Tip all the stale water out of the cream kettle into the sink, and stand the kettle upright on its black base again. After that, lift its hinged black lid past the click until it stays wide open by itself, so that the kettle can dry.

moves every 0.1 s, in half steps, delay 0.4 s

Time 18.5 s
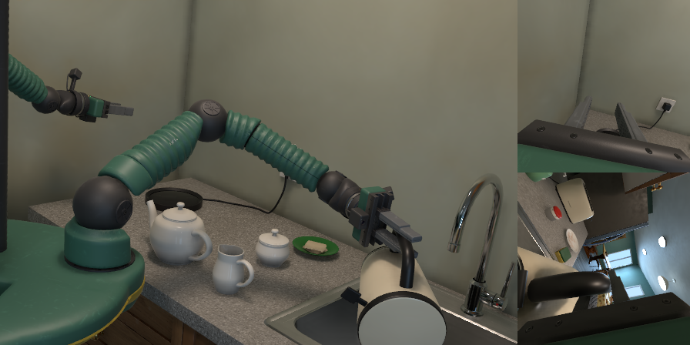C516 R583604515547507412501400493023e477573583 L411595701560517578579500439047e337547585

R498484525480500500500
R498482525480500500500
R496480526480500500500
R496478526482500499500
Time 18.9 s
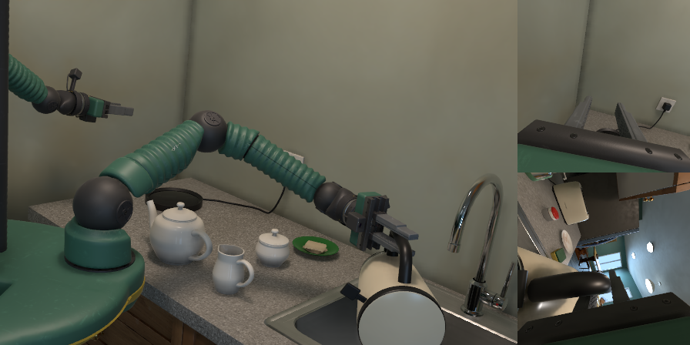C516 R583605520548498412501400503023e477578585 L411595701560517578579500439047e337547585

R496478526482498499500
R498478525483498501500
R497480523483500501500
R496480521483500501500
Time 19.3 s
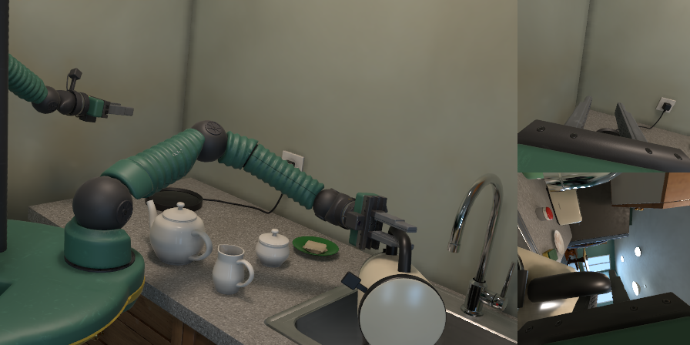C516 R584604527547486413502401517023e477585588 L411595701560517578579500439047e337547585

R498482520482500499500
R498482520485500500500
R497484519485500500500
R497484514487498499500
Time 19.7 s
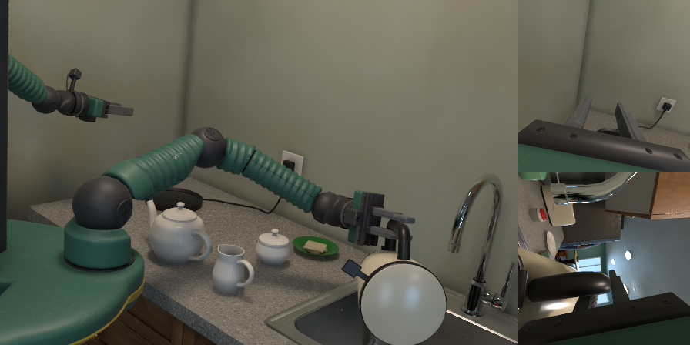C516 R584601533548478415503404526023e477588589 L411595701560517578579500439047e337547585

R496484510488498498500
R497486508489500500500
R495488504
R496490500494500501500
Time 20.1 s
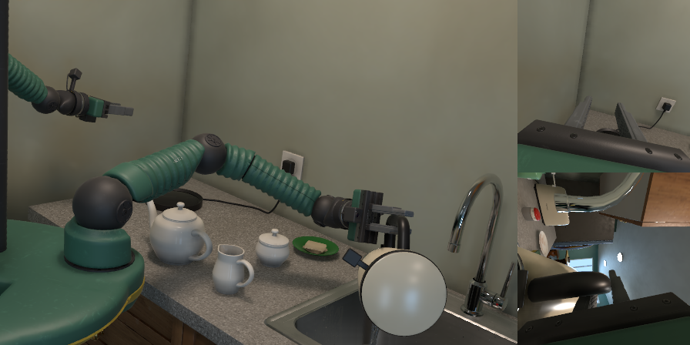C516 R584600537548472417503406534023e478591589 L411595701561517578579500439047e337547585

hold
hold
hold
R495488498
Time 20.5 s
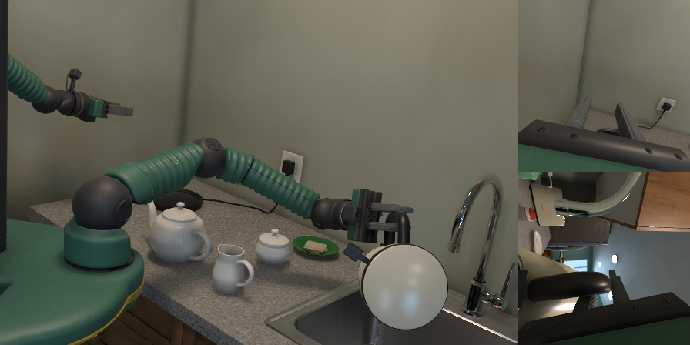C516 R584599539548468418503408538023e478593590 L411595701561517578579500439047e337547585

R493486499
hold
hold
hold
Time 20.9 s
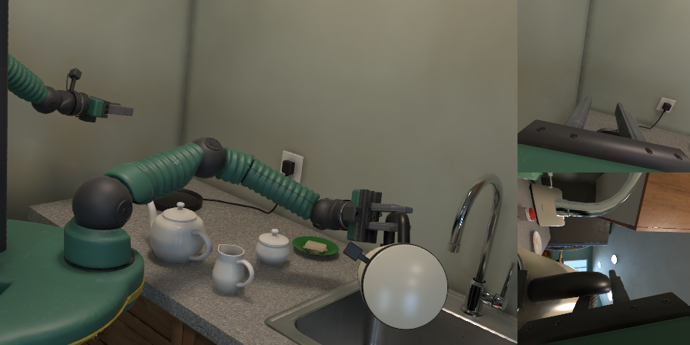C516 R584599539548468419503408539023e478593590 L411595701561517578579500439047e337547585

hold
hold
hold
hold
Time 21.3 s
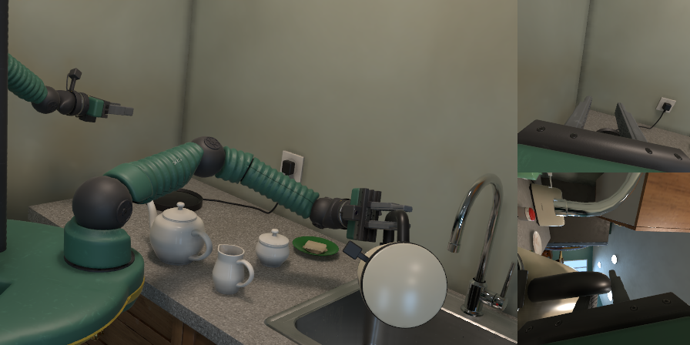C516 R584598539548468419503408538023e477593590 L411595701561517578579500439047e337547585

hold
R494490492497500499500
R494492485502500499500
R493494473508500499500
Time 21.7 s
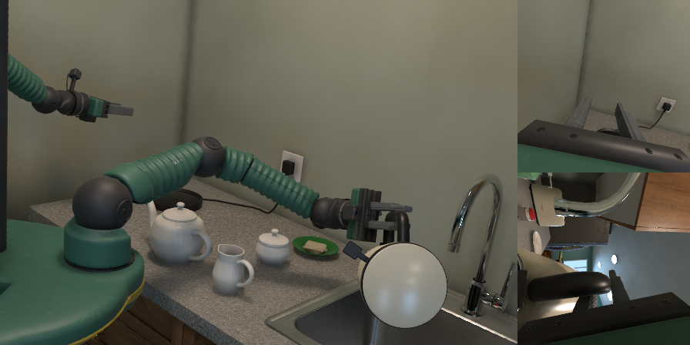C516 R584598539548468419503408538023e477593590 L411595701561517578579500439047e337547585

R491498463513502499500
R490498452519502498500
R491498443525500498500
R489496437531500496500
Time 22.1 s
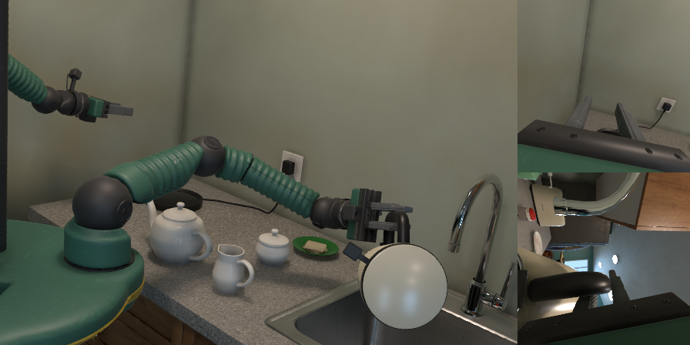C516 R584599538548469418503407537023e477592590 L411595701561517578579500439047e337547585

R484492437532500497500
R484486442534500498500
R483482449534498498500
R478478464534498498500
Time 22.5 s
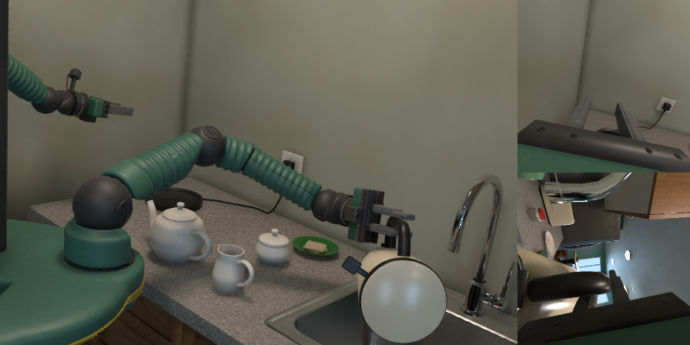C516 R583600530548482414502402521023e476585588 L411595701561517578579500438047e337547585

R474476481534496498500
R470476500535494500500
R464478513535492500500
R461480530535492500500
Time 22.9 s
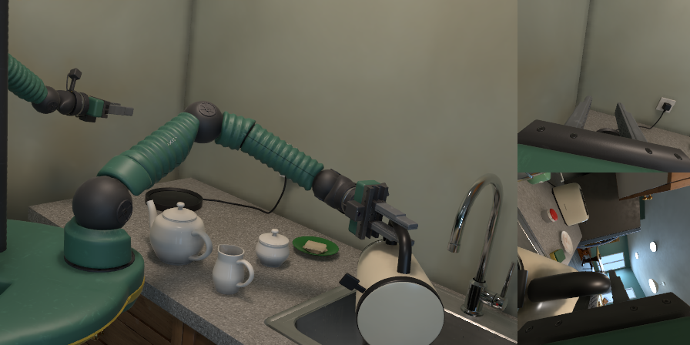C516 R581600518549505413501400495023e474570584 L411595701561517578579500438047e337547585

R459480541535490500500
R459482552536490502500e450430434
R458482555536490502500e454436428
R458480555536488502500e454448428
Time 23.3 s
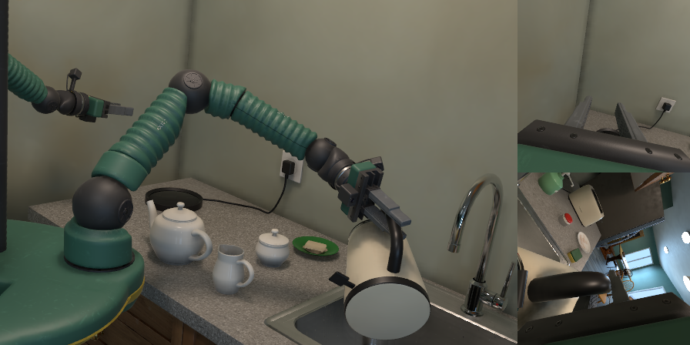C516 R576597517553528420503405469023e465552575 L411595701561517578579500439047e337547585

R457482557536488502500e457456429
R457480557536490502500e463462424
R456480560536490502500e468468420
R457482562536488504500e474474418
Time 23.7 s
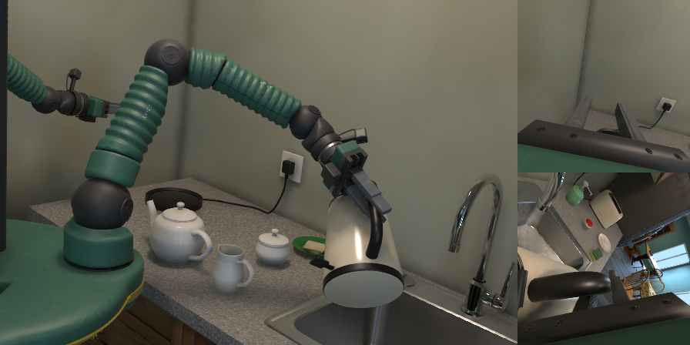C516 R568595527557549434509416446023e455538562 L411595701561517578579500438047e337547585

R455486567536488504500e481480419
R453492572535488505500e487488427
R451498579533488506500
R451504588531488506500
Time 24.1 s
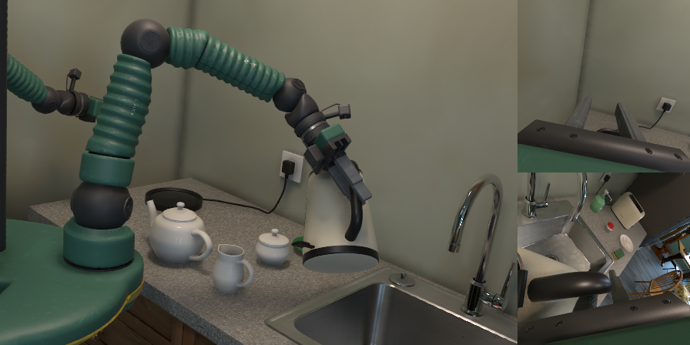C516 R560593539560565453516433428023e446529545 L411595701561517578579500438047e338547585

R448512598529488507500
R446520603527488508500
R445524606525486509500
R443526607524486510500
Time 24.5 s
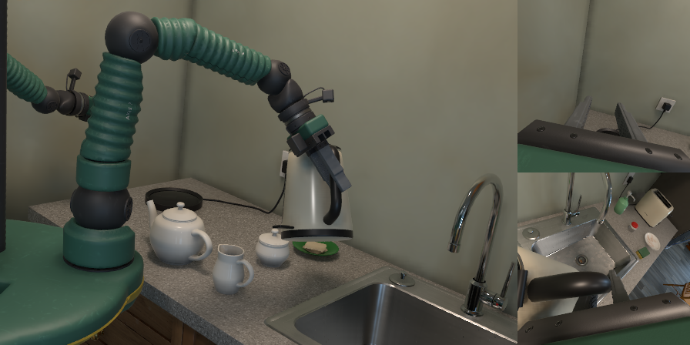C516 R551592553561575475526451416023e443526530 L411595701561517578579500438047e338547585

R443524607524486511500
R443524607524486511500
R443522607524486510500
R443520607523486508500e491502534
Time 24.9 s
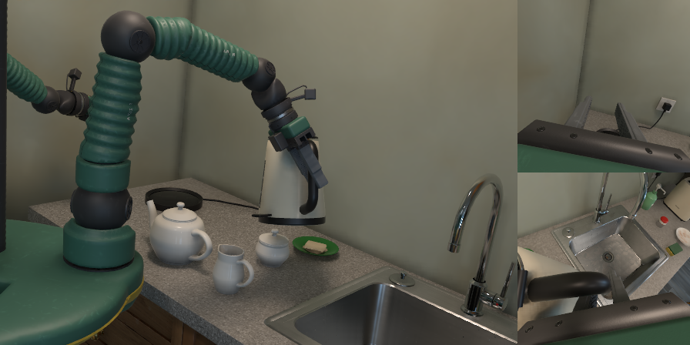C516 R542598574558581493535467412023e443526529 L411595701561517578579500439047e338547585

R443516607521484508500e489504540
R443510607517482508500e489508546
R446504608513482505500e491512550
R447500610510482504500e491514551
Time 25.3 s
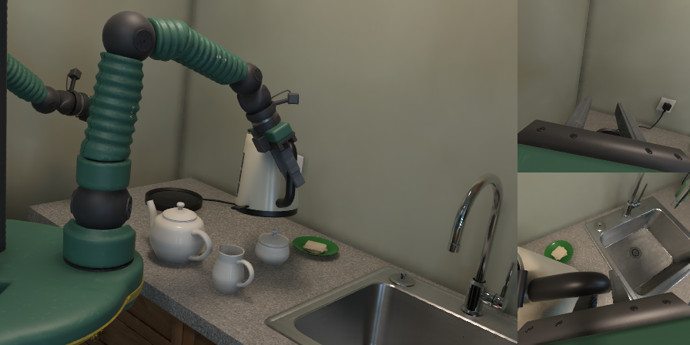C516 R531605596553585510546482413023e442527534 L411595701560517578579500439047e338547585

R447496610508480503500e492516553
R446494608506480504500e495518554
R446494608506480504500e495522554
R446494608506478504500e497526554
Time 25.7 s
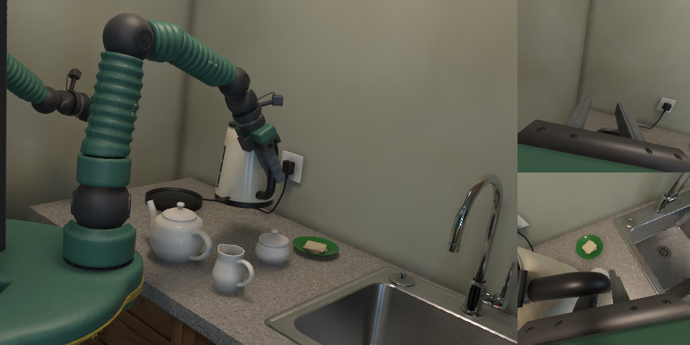C516 R521609618547585523556491418023e440528544 L411595701560517578579500439047e338547585

R446494608508478503500e499528555
R448496607508480503500e503532553
R447496605506482504500e506538554
R445502602506482504500e506542556
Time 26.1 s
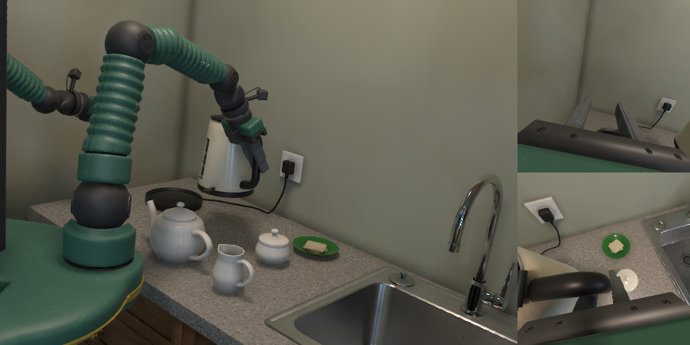C516 R510611643542586530568492427023e438534560 L410595701560517578579500439047e338546585

R444506598506484504500e506546554
R444514589506488504500e502548551
R443522581506490504500e500552550
R443530574e498554546
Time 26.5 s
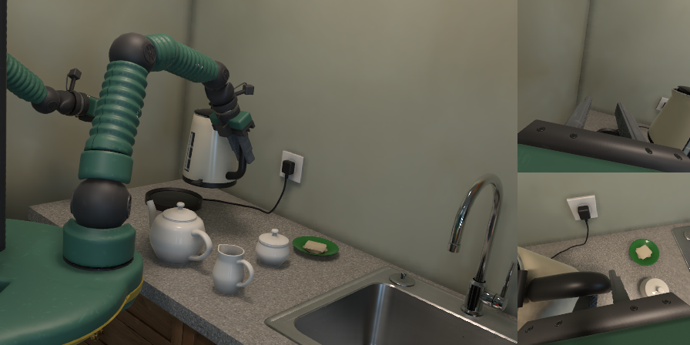C516 R501612662538586535577492437023e438540569 L410595701560517578579500439047e338546585

R444536567e497558545
R449540559e496556541
R455544547505498507500e497554534
R464540537e500548526
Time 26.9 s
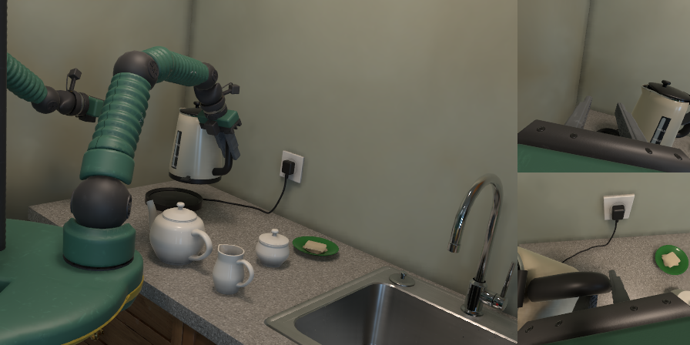C516 R491616681535585539582492443023e438550581 L410595701560517578579500439047e338546585

R472536527e502542519
R481528517e503530512
R488522507e502520506
R492512501e504510500
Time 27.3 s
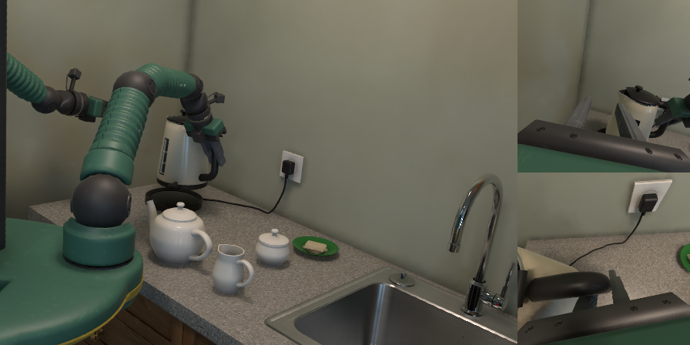C516 R481627694534585539583493444023e436562591 L410595701560517578579500439047e338546585

R493504499e504506498
Re506502498
R497490497505500507500
R496490495508500508500
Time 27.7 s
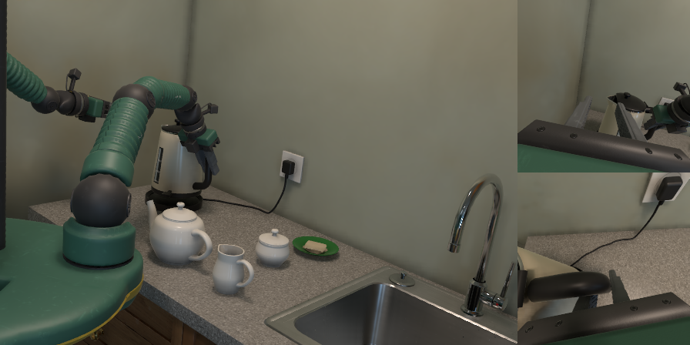C516 R478636699534585540583493445023e435570595 L410596701561517578579500439047e338546585

hold
R496490495507500506500
hold
hold
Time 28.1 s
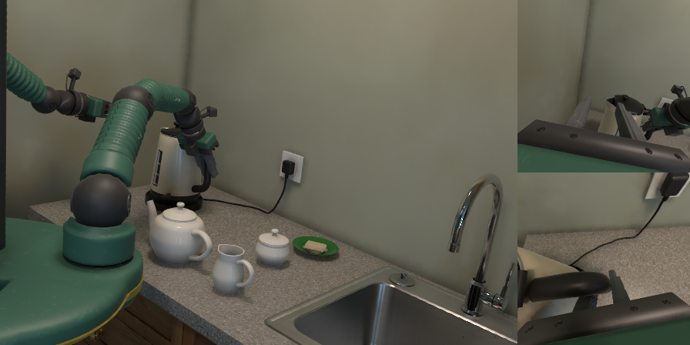C516 R478637699533585540583494445023e435569595 L410595701561517578579500439047e338546585

hold
hold
hold
hold
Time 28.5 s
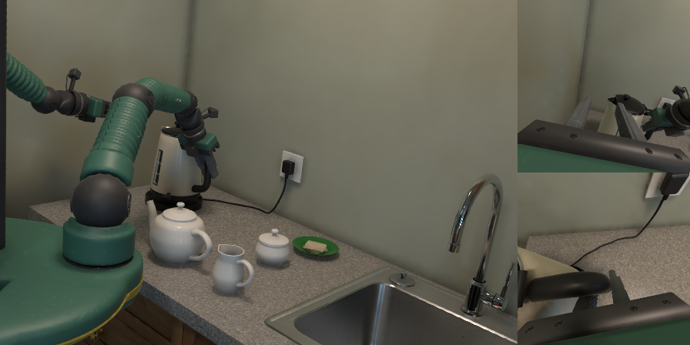C516 R478637699532585542583496445023e435568594 L410595701561517578579500439047e338546585

R498490494507500506500
hold
R496490495504500505500
hold
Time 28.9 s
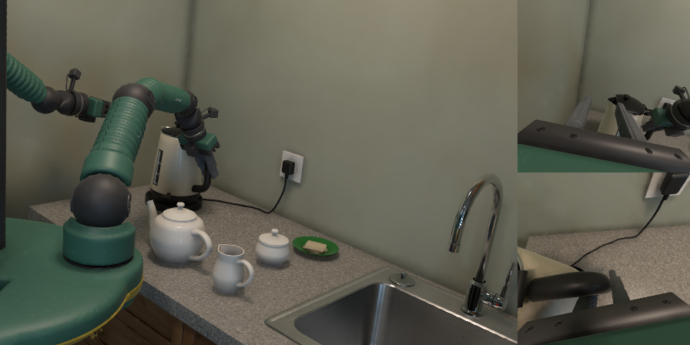C516 R478637699532585542583496445023e435568594 L410595701561517578579500439047e338546585

hold
L506498498
R494492496 L514500498
R494496496502500506500 L530506500503502497500
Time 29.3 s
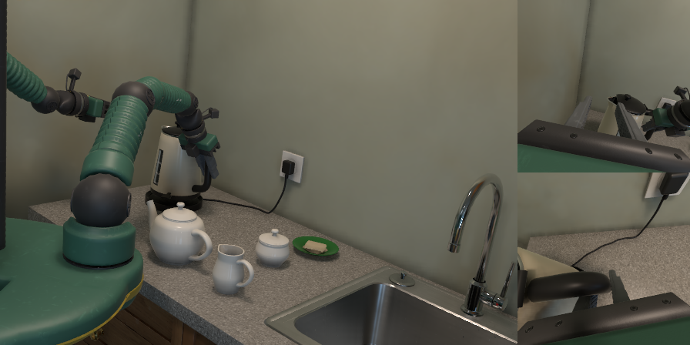C516 R478637699532585543583497445023e435567594 L410595701561517578579500438047e338546585

R495502498 L545510505505502496500
R495504498502500506500 L558516508505502496500
R497508497502500506500 L565518509507502497500
R496504495502498504500 L567520509507502495500
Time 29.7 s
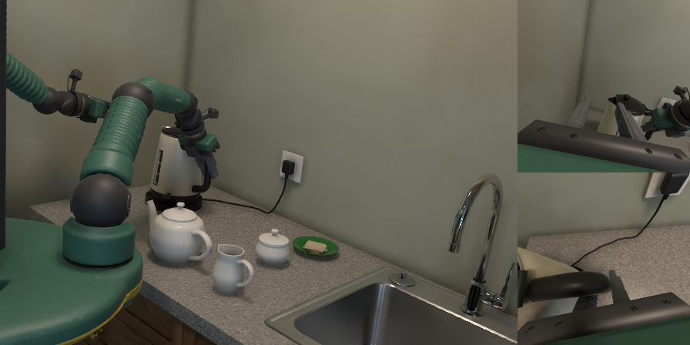C516 R478637699532585542583496445023e435568594 L413596701561517578579500438047e340547587

R498502494 L567518509507502495500
R496498495501500502500 L560516507505500496500
R496498495 L550512505505500496500
L536508502506500498500
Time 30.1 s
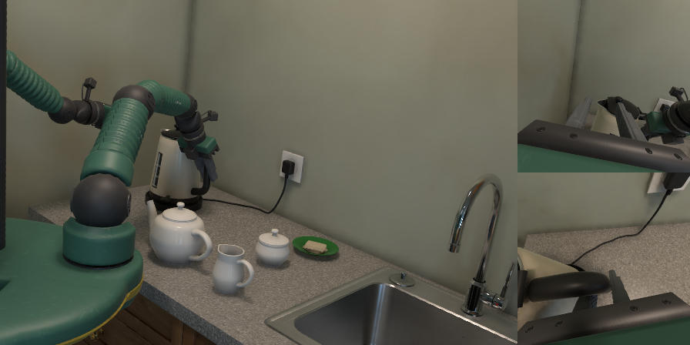C516 R477640699532585541583496445023e435570595 L423600704562513577578500437047e345553591

R495496493501500502500 L522502500504502498500
L508498499
hold
hold
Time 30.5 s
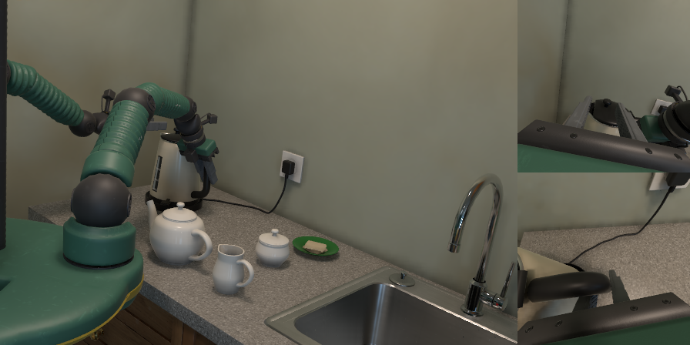C516 R478642699532585541583495445023e435571596 L438605707564508577577500436047e355563596

hold
hold
hold
L498492494
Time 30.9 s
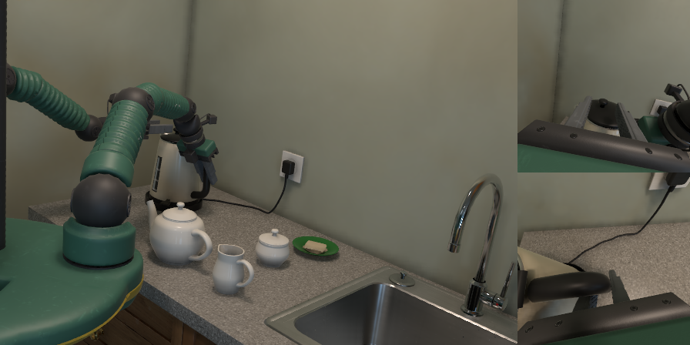C516 R477642699533585541583494445023e435571596 L440606707564507576577501436047e356564597

hold
hold
hold
L501498502
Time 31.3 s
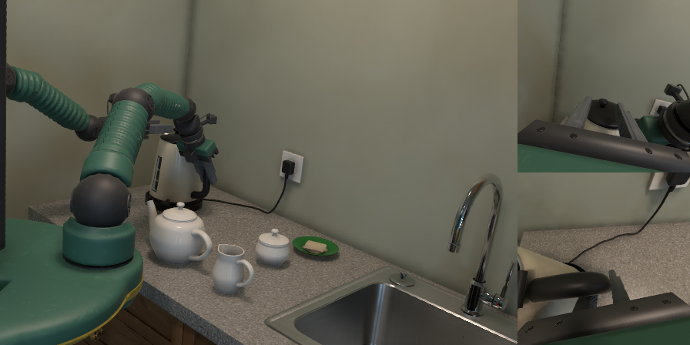C516 R477642699533585541583494445023e435571596 L440606707564507576577501436047e356564597

L508502508
L516506517
L524510525
L529510531
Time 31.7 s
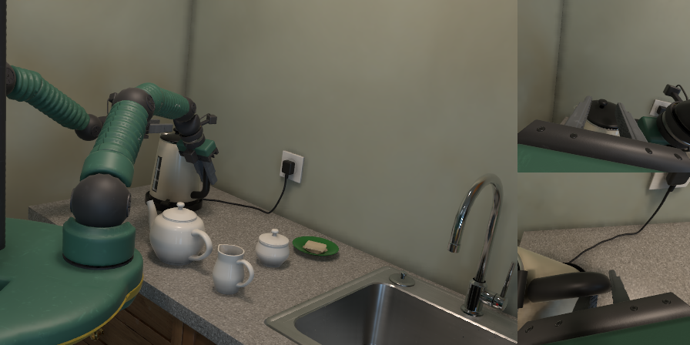C516 R477642699533585540583494445023e435571596 L440605707564507576577501436047e356564597

L530508531
L524506527
L517502519
L509498511
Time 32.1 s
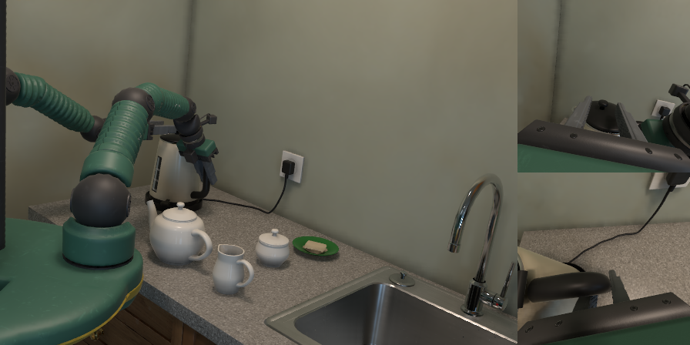C516 R477642699533585541583494445023e435571596 L443607711564507576576501436047e358569599

L502496506
hold
L497496497
hold
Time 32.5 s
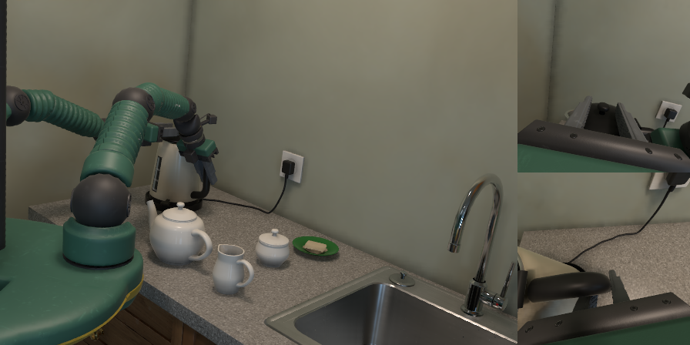C516 R477642699533585540583494445023e435571596 L449609717564507576576501435047e363581602

L498496494500498500460
L498496494500498500460
L499496494500500500460
L498496494502500499472
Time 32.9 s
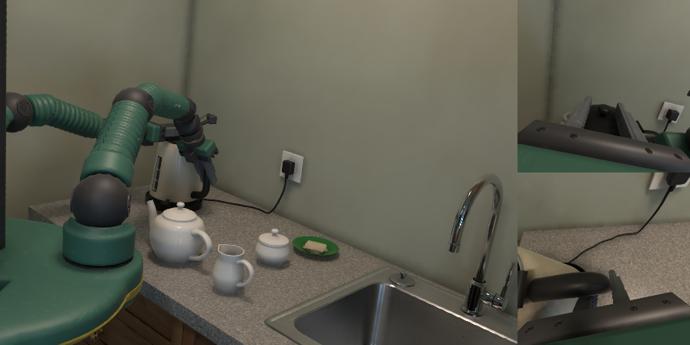C516 R477642699533585540583494445023e435571596 L450609719564507576576501436047e364583603

hold
L496496495500500500500
hold
hold
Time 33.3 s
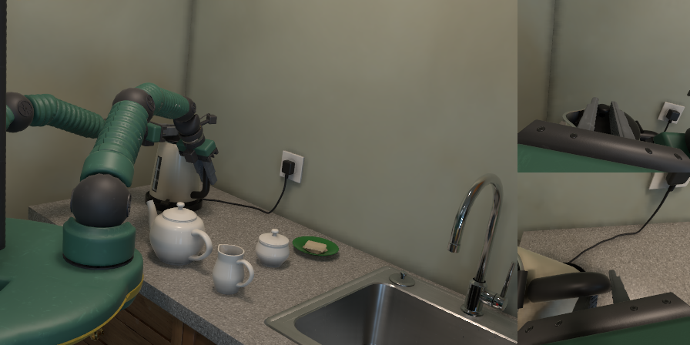C516 R477642699533586540583494445023e435571596 L450609719564507577577501436023e364583603

R498496496
R498498496500500500500
R500502496498500496500 L496494495
R500504496495500493500 L496492495503500501500
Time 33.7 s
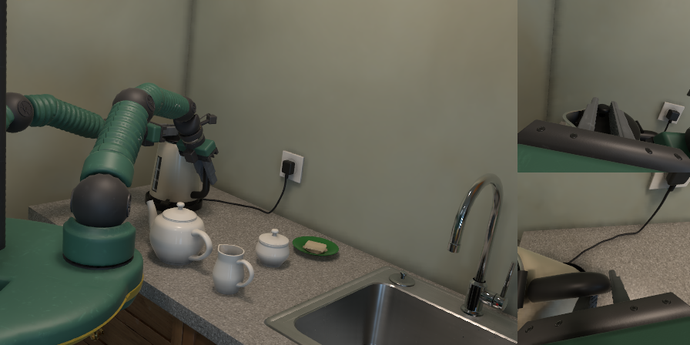C516 R477642699533586540583494445023e435571596 L450609719564507577577501436023e364583603

R500506496 L496490495503500503500
R501508493494500492500 L495486498505500507500
R501508493 L497482497508502508500
L497476497510500509500
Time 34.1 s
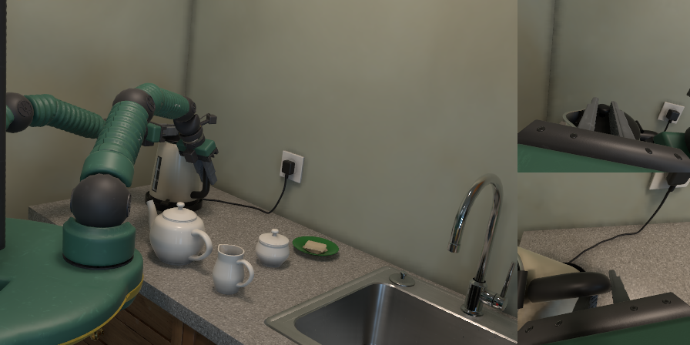C516 R477642699533586540583494445023e435572596 L450609719564507577577501436023e364583603

L497476497510500509500
L495482498508500508500
L493484499506500504500
L493486499503498503500
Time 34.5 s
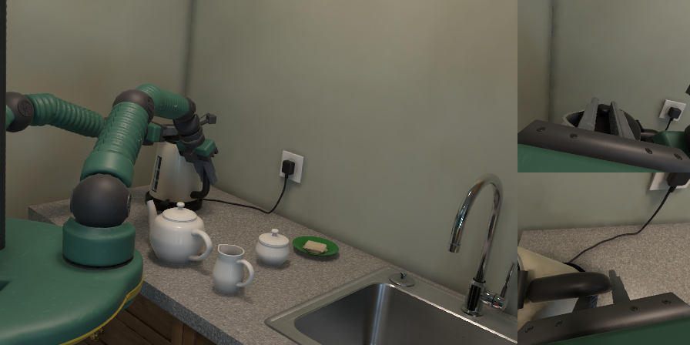C516 R477642699533585540583493445023e435572596 L450609719564508577577505436023e364583602

hold
hold
hold
R501506493496502495500 L493488499502500499500
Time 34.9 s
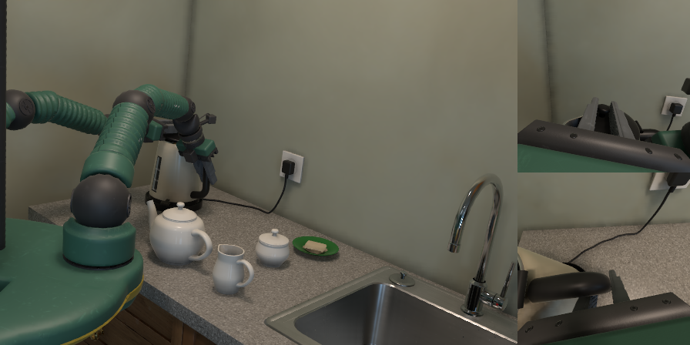C516 R477642699533585540583493445023e435573596 L450607718564508577575514436023e365581602

R501504493498502496507 L495488498505500502500
R501500493500500500500 L498486494509500507500
R500502496499500498520 L501486493512500512500
R500498496499500498500 L505486491513498516500
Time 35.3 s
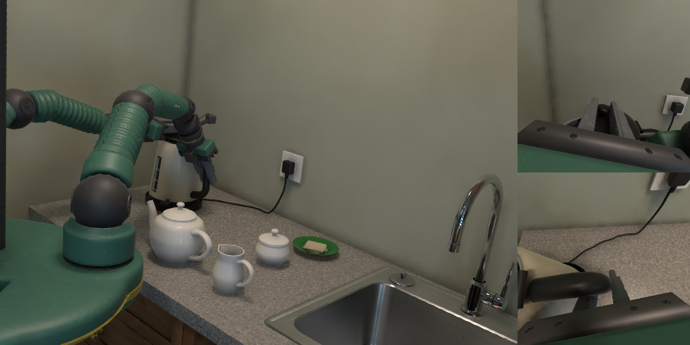C516 R477642699533585540584493446023e435573596 L450606718563509577576515436023e366581601

R494492496501500502500 L506486489513500516500
R496490495 L504492490509500511500e501506502
R498494496 Le485514511
Le478518516
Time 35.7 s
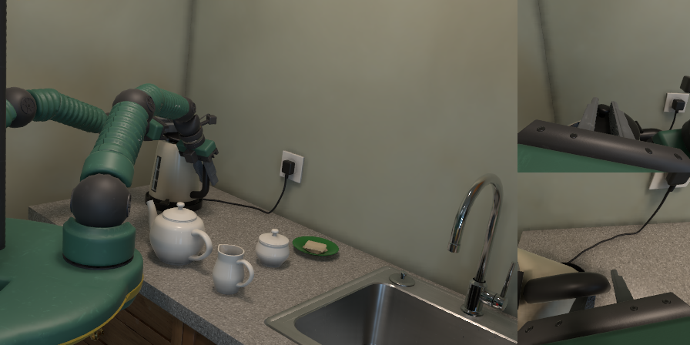C516 R477643699534585540583493445043e435572596 L451605718563508577574525438023e368579600

Le478518516
Le480518515
R498496496502500499503 Le482520514
R494486492503498501500 L503496492504502505500
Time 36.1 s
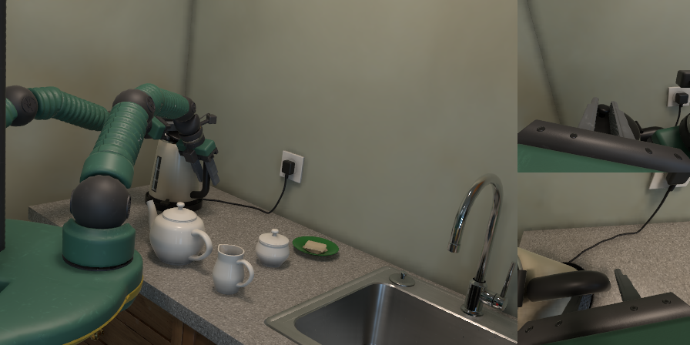C516 R477642699533586540583494445044e435572596 L452603717562508578573533440023e366579600

R489470485504496505500 L505492491508502509500
R485448474506494508500 L507490491513502514500
R482432462507494512500 L508488488513500516500
R490428452507494512500 L510488487516500517500
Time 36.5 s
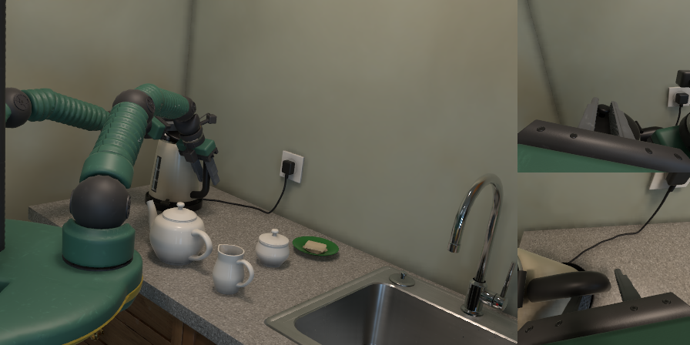C516 R477642699533585540583494445044e435572596 L452604717562508578573533440023e363581602

R506434443507494510500 L510486487517502519500
R533446434505496507500 L513486486518502521500
R555458429 L515486485521502524500
R568468425 L516486482524504527500
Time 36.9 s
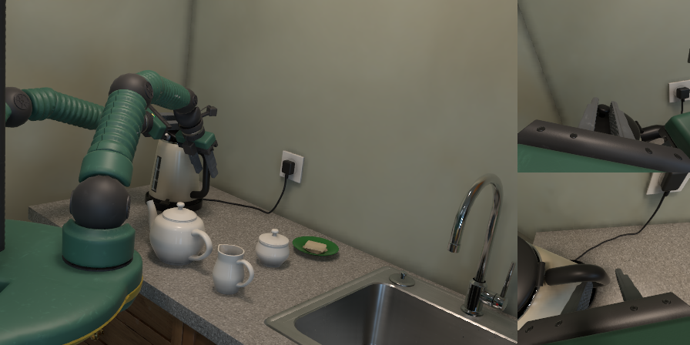C516 R474633695527585545585501448047e434560589 L453602716562507579569543442023e364580601

R574474425498498501500 L516486482524504527500
R570476429 L516488482523504527500
R562478437 L518490481523504527500
R544482451 L518490481523504527500
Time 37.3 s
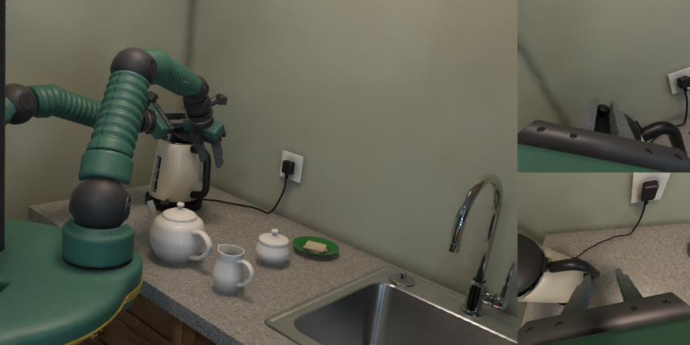C516 R480622682521584549587507451047e438546577 L455599714561506579561560448023e368577599

R529488466 L518492481524504525500
R513492484 L518494481524504525500
L518496481522504526500
R499496498 L518496481522504526500e513502495
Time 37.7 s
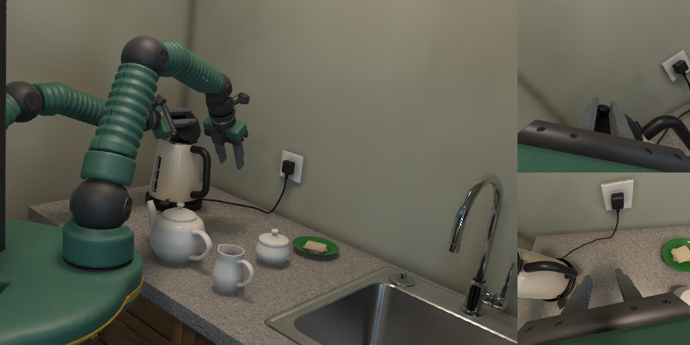C516 R494617668520585549587507452047e445539567 L459597712562505578546579459023e372575596

L516498482520504526500e506502498
L515498485518504521500e504506500
L512500486513502516500e504506500
L509500490509502511500
